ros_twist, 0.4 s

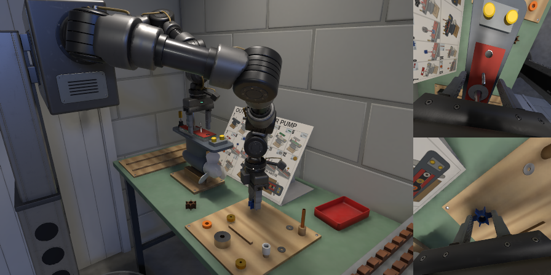R 485 -354 36, 0 0 -100, -36 -93 0, 41. L 450 -72 232, 0 0 -100, -100 -4 0, 69. Base. Camera -77 -959 560, 50 80 -34, 84 -54 -3

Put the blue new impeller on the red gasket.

right_twist: {linear: {x: -0.002, y: 0.038, z: 0.198}, angular: {x: 0.01, y: 0.00, z: 0.16}}
right_gripper: {position: 0.036}
left_twist: {linear: {x: 0.007, y: 0.068, z: 0.122}, angular: {x: 0.00, y: 0.00, z: 0.00}}
left_gripper: {position: 0.069}
cmd_vel: {linear: {x: 0.000, y: 0.000}, angular: {z: 0.000}}
